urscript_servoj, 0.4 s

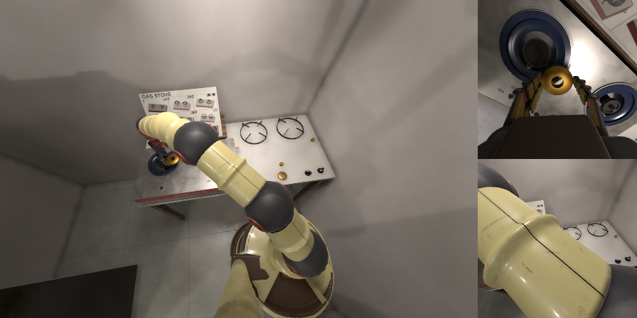R joints -53 44 21 59 -1 56 4, 481 594 152, 0 -1 -100, 76 -65 1, 70. Torso joints 243. Base. Camera 43 201 955, 48 1 -88, 3 -100 1
servoj([-0.9256, 0.7651, 0.3683, 1.0340, -0.0111, 0.9769, 0.0743])
rq_move(119)
set_torso([0.243])
set_base([0.000, 0.000, 0.0000])

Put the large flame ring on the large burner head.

servoj([-0.9783, 0.9697, 0.2628, 0.8133, -0.0069, 1.0790, 0.1982])
rq_move(138)
set_base([0.000, 0.000, 0.0002])
